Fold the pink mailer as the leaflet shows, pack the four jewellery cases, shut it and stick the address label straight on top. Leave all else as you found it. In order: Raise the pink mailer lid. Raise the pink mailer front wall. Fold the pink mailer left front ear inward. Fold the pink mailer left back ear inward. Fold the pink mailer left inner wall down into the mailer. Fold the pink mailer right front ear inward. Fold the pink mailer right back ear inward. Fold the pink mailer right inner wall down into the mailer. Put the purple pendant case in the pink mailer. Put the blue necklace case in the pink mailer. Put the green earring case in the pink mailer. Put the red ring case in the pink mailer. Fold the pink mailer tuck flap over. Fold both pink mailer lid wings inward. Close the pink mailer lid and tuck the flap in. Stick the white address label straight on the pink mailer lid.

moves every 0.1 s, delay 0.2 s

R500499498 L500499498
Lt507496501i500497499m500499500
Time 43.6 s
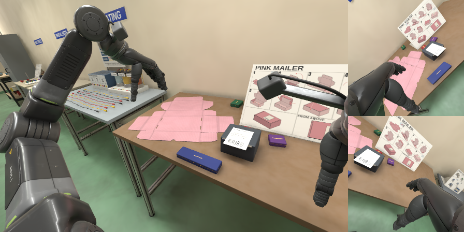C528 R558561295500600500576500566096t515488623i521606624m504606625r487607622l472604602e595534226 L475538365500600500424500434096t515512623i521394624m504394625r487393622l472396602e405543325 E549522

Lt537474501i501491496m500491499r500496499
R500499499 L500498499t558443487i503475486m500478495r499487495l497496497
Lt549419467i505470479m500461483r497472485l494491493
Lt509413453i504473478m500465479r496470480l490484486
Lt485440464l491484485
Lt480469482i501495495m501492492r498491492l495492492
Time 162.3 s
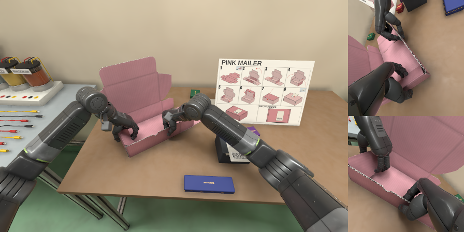C544 R491626358481598490442497582000t518527623i521539621m505538620r490543556l478542551e575601298 L446626347474596490418473449043t515473625i523416625m506414625r490460566l479461560e394598285 E500542

Lt501491498m498516496
Lt502486496i499507500m499516496
Lt503484496i499506500m500515495
Lt503482495i499506500m501515495
Lt503481494i499507500
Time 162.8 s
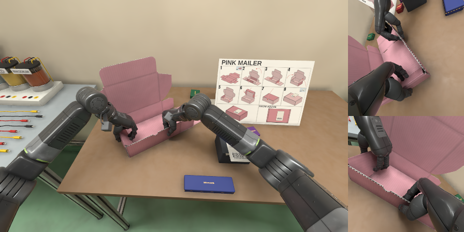C544 R491626358481598490442497582000t518527623i521539621m505538620r490543556l478542551e575601298 L446626347474596490418473450030t515469625i521424626m502425625r490460566l479461560e394598285 E500542

Lt502480494m501512496
hold
hold
hold
Lt501486496i502514497m504504500l500500499
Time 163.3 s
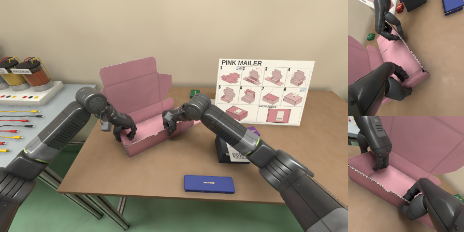C544 R491626358481598490442497582000t518527623i521539621m505538620r490543556l478542551e575601298 L446626347474596490418473450026t515468625i520426627m502428624r490460566l479461560e394598285 E500542

Lt503473488i501521494m504511497r500500497l500500497
L500502502t504461480i500527491m503516494l501500497
L500502501499500501500i499523492r500500497
Lt504463481i498520494m500512496r500500497l501499497
R501517500499501499500 L502501502499500501500r500500497
L501501501t505464481
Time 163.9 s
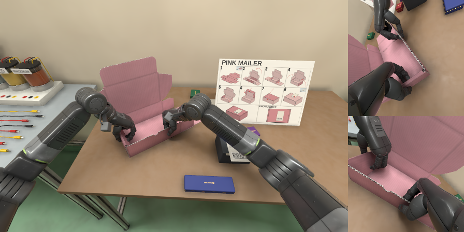C544 R491626358482598490442497582000t518527623i521539621m505538620r490543556l478542551e575601298 L446626347473596490419472449016t516464624i524434625m506433623r490460563l479461557e394598284 E500542

Lr500499497l500500498
hold
L502502502499500501500
L503503502t505466482r499499498l500499498
L503505502
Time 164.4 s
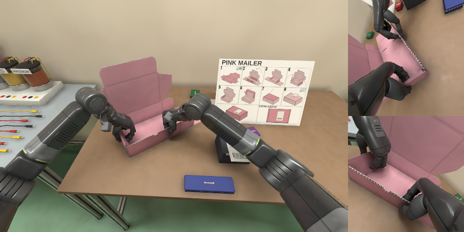C544 R491626358482598490443497582000t518527623i521539621m505538620r490543556l478542551e575601298 L445626346473596489419471449014t516463623i523434626m506433623r490459559l479460553e394598284 E500542

L503507502
L503508502t506467482r500499499l500499499
L503509502
hold
hold
